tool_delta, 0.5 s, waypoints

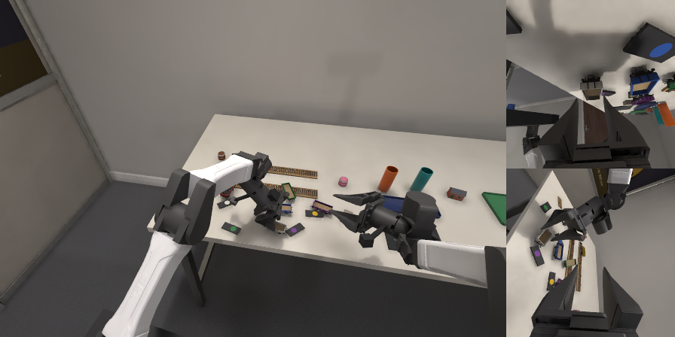R 221 522 447, -67 19 71, 15 -91 39, 44. L 69 673 498, 64 71 -28, 41 -1 91, 44. Camera 714, 0 66 75, 100 0 0

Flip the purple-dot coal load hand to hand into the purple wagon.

R500500500500500500500 L483505483497500503500
